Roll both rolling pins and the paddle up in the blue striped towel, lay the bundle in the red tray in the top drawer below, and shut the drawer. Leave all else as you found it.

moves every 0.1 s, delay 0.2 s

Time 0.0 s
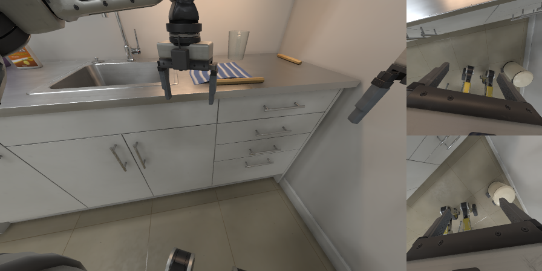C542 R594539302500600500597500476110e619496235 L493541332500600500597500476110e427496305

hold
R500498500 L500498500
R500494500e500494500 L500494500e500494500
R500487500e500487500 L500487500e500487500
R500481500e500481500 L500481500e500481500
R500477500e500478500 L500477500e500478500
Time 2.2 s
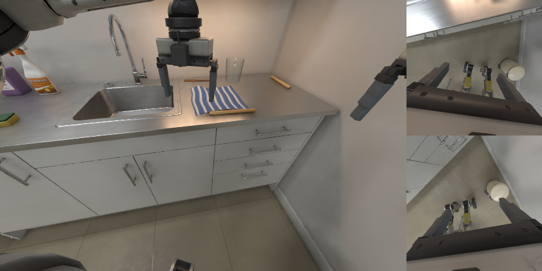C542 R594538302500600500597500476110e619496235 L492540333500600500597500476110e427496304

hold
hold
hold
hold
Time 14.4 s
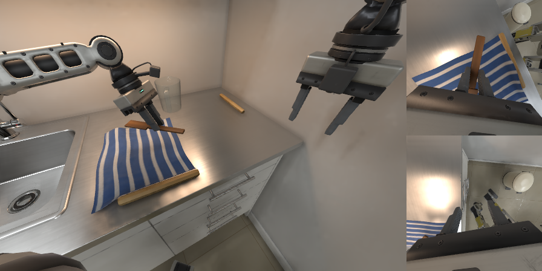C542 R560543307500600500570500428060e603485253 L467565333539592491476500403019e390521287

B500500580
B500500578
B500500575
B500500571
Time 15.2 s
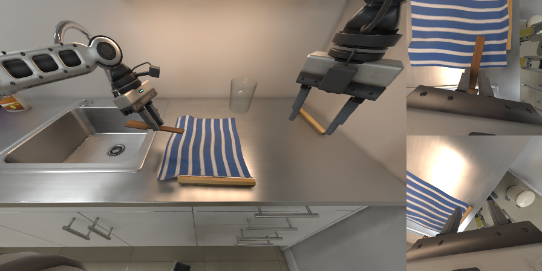C542 R560543307500600500570500428060e604485252 L467565333539591491476500403019e391521288

B500500530
R501500499 L501500500 B500500519
B500500508
L501500500
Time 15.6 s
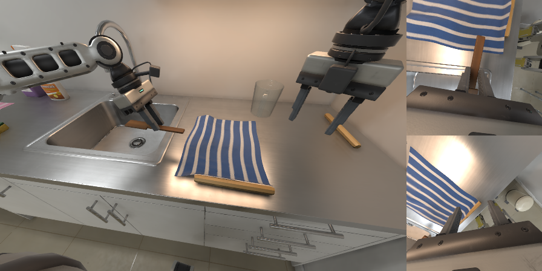C542 R560543307500600500570500428060e604485251 L467565333539592490476500403019e392521290

hold
hold
R500500500
hold
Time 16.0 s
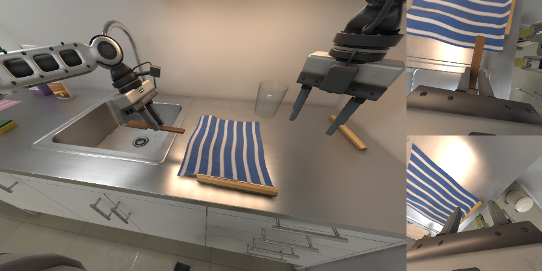C542 R560543307500600500570500428060e604485250 L467565334539592490476500403019e392521290

hold
R497514514500507500488
R494528528500514500476
R493535535500517500500
R493534534500517500488
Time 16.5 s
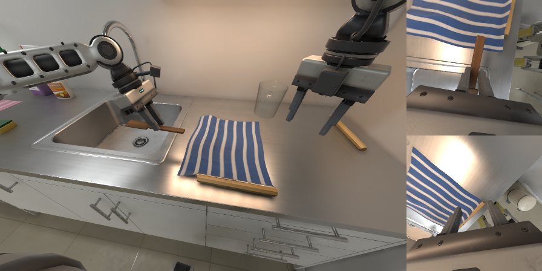C542 R559547311500600500565500424043e603486252 L467564334539592491476500403019e392521291

R493534533501517500500e480513529
R493534534501517500488e479514527
R493534535501517500500
R493534534501516500488
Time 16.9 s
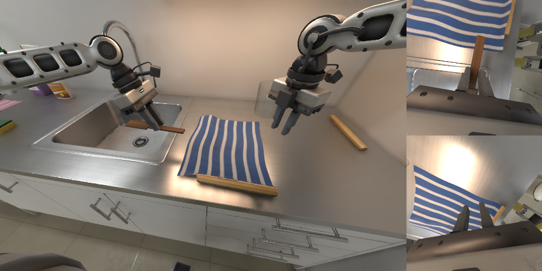C542 R556563327500600499541499409012e594493268 L467565334539592491476500403019e392521290

R494534531501516500500
R495534528501515501500
R497536518500509500500e491530516
R498535508500503500500
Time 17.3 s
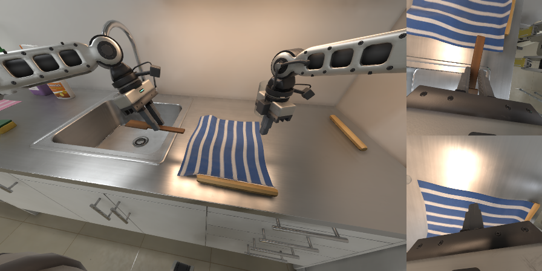C542 R554576339500600500521500402000e587501276 L467565334539592491476500403019e392521290

R499526503
R500515501
R500507500
hold
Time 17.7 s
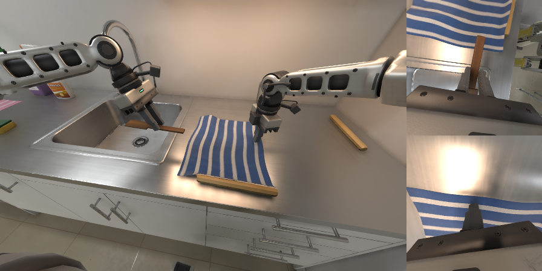C542 R553589343500600500516500401000e584512282 L467564334539592490476500403019e392521290

hold
R511502501
R521502502
R527502502
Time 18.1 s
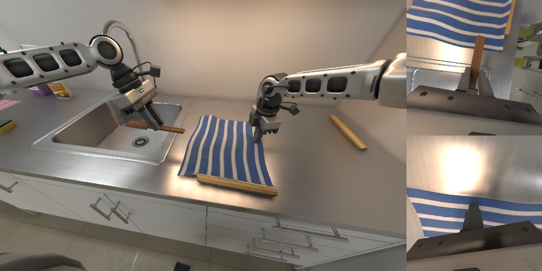C542 R553589343500600500516500401000e584512282 L467564334539592491476500403019e392521290

R526502502
R526502502
R526502502
R527502502
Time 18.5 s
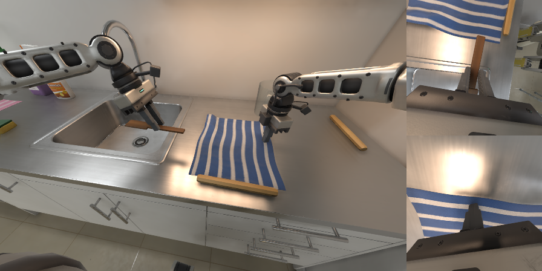C542 R565589344500600500516500401000e590513280 L467564334539592490476500403019e393521290

R527502502
R527502502
R525502502
R516502501
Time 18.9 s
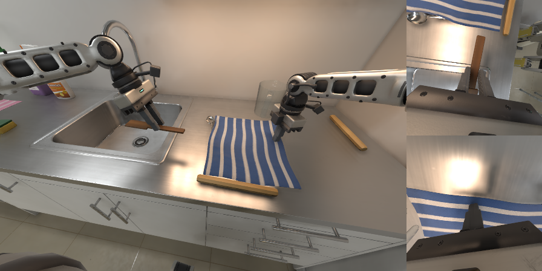C542 R576589345500600500516500401000e593515278 L467564334539592490476500403019e392521290

hold
hold
hold
R499482498
R494465493500501500510e502476492
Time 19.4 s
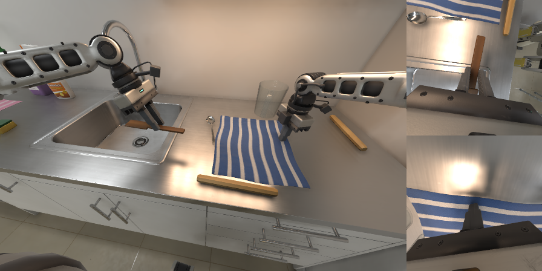C542 R580589346500600500516500401000e594516277 L467564334539592490476500403019e393521290

R482467482501504502509e508471486
R469484470500507504504
R462494464500508505500
R460497462500508505507
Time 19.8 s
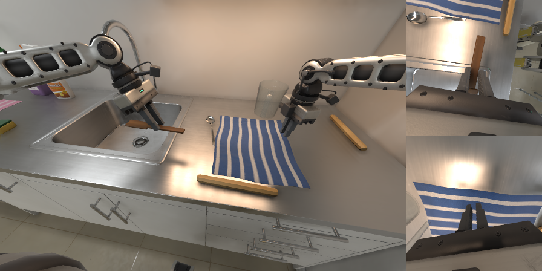C542 R576579342499600501513501401008e596508274 L467564334539592490476500403019e393521290

R459497461500508505500
R459498461499508505507e502484489
R459498461499507505500e498483491
R459498461500507505507
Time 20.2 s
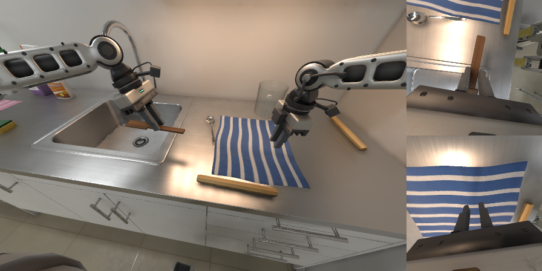C542 R557577324491600502500502400028e601499266 L467565334539592490476500403019e392521290

R460498461500508505500
R460498462500508505507
R459498462499508505500
R462498464499508505500e484483499
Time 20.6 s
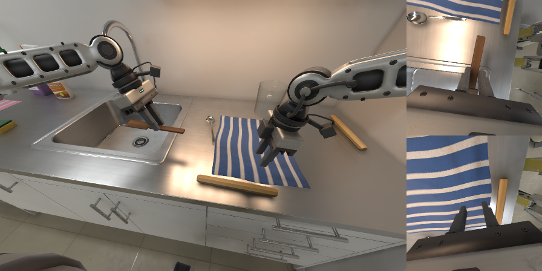C542 R540577307485599503488501401042e598492263 L467565334539592490476500403019e392521290

R477498478e488488499
R492499492
hold
hold
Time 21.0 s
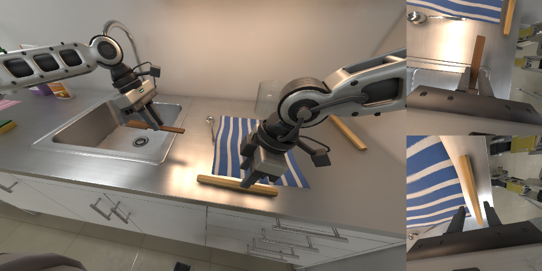C542 R527576295480598504480500402042e594487263 L467565334539592490476500403019e393521290

hold
hold
R501513501
R501525502
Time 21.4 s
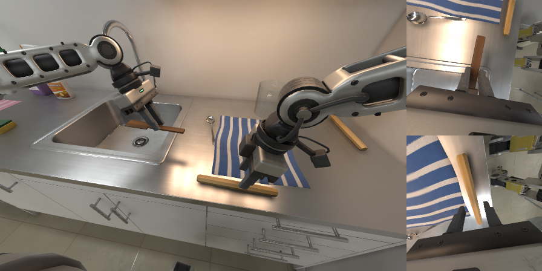C542 R527576295480598504480500402042e594487263 L467564334539592490476500403019e392521290

R500527501
R500522501
R500516500
R500511500
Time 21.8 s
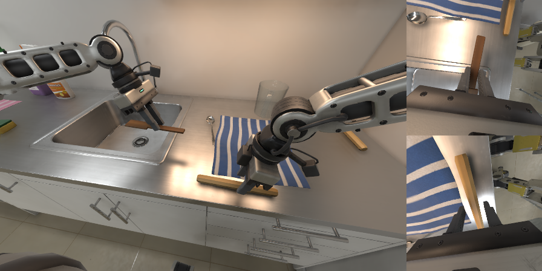C542 R527585296480598504480500402042e592491267 L467564333539592490476500403019e392521290

hold
R500502500
hold
R500500500500500500460
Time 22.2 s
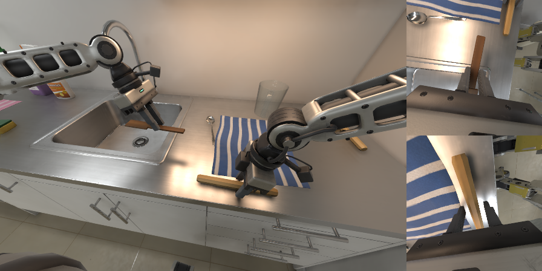C542 R527589296480598504480500402042e591492269 L467564334539592490476500403019e392521290

R500500500500500500460
R500500500500500500460
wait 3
R500500500500500500475
hold
hold
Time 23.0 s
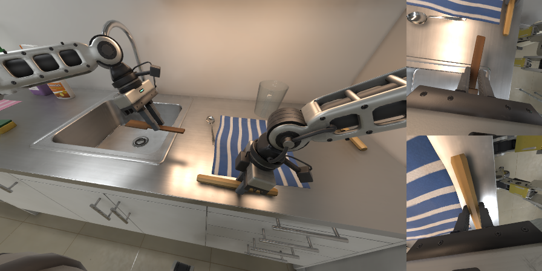C542 R527589296480598504480500402022e591493269 L467564334539592490476500403019e392521290

hold
R501483501
R503469504
R508471515501500501500
R514483526
R519493537500499500500e508511502
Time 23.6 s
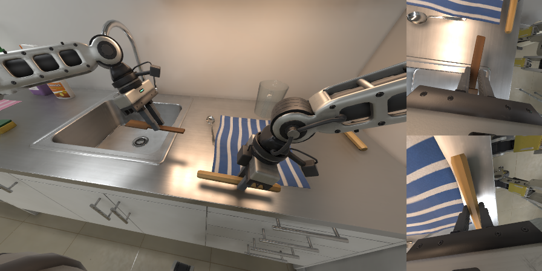C542 R528581297480598504480500402022e595491265 L467564334539592490476500403019e392521290

R522498543e504514507
R524500545500499500500e502516509
R524500545500499500500
R524500544
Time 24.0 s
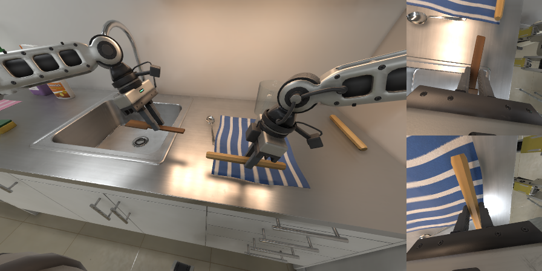C542 R535578311479598504481500402022e597495266 L467564334539592490476500403019e392521290

R523500544501499499500
R523501543501498500500
R521504540
R515514528
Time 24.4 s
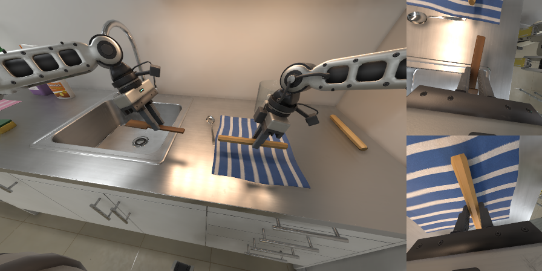C542 R547578332479598503483500401022e595505273 L467564334539592491476500403019e392520290

R507524515
R503523506
R501516501501500500510e498504503
R500508500500500500509e498500501
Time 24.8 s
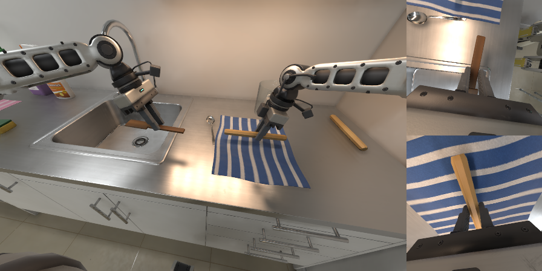C542 R552585342479598503484500401022e593513277 L467564334539592490476500403019e392521290

hold
hold
hold
hold
